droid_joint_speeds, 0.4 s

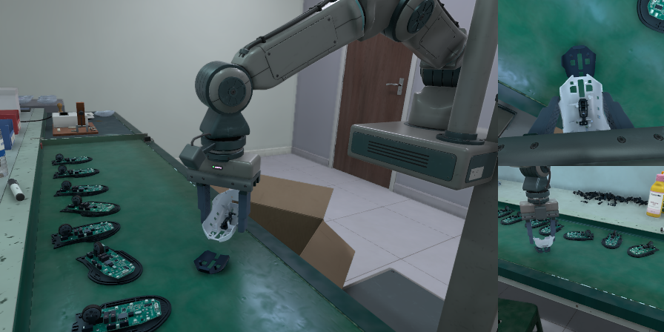R joints -107 72 -28 54 26 63 133, 18 668 66, 7 -6 -100, 76 65 2, 58. Torso joints 478. Camera -432 894 314, 82 -50 -29, -51 -86 4

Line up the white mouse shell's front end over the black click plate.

[0.01, 0.04, 0.00, -0.07, 0.00, 0.03, 0.02, 0.49, 0.000]
